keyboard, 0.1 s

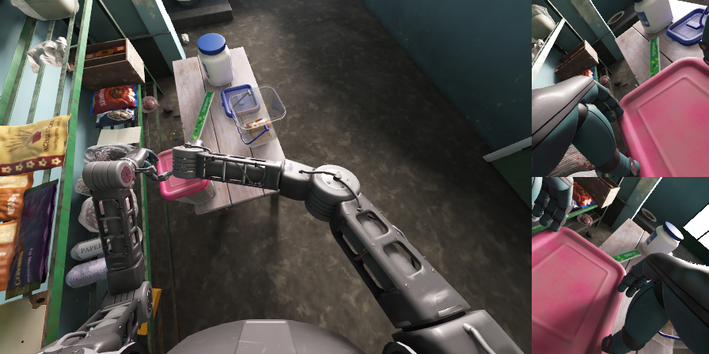R -250 598 295, 0 100 2, -35 -2 94, 68, tips 13 5 124, 21 87 126, 4 88 125, -12 88 122. L -408 598 269, 0 100 2, 34 2 -94, 66, tips 14 -3 124, 21 -86 126, 4 -83 125, -12 -87 122. Base. Head 0 69. Camera 1311, 0 93 36, 100 0 0

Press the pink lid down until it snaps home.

R> a1 r6 w1 z3 L> r6 x1 thumb 0 7 1 index 0 -5 0 middle 0 -4 1 ring 0 -2 0
